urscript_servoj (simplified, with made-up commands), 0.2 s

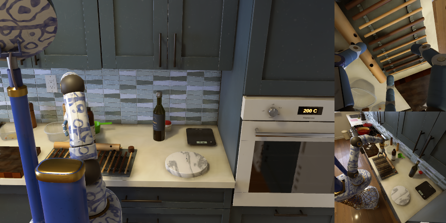R joints -28 24 -5 92 3 68 -105, 477 195 149, -6 -1 -100, -60 80 3, 93, tips 0 -59 147, 45 26 147, -45 26 147. Torso joints 575. Base. Camera -969 -372 906, 92 5 -38, 6 -100 1
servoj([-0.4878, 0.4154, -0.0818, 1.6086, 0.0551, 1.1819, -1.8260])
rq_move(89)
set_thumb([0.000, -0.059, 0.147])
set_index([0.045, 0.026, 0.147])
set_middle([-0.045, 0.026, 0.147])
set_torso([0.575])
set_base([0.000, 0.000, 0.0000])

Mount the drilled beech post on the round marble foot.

servoj([-0.3672, 0.5409, -0.0037, 1.4991, 0.0287, 1.1957, -2.2571])
rq_move(110)
set_thumb([0.000, -0.051, 0.147])
set_index([0.041, 0.024, 0.147])
set_middle([-0.041, 0.024, 0.147])
set_base([0.000, 0.000, 0.0001])
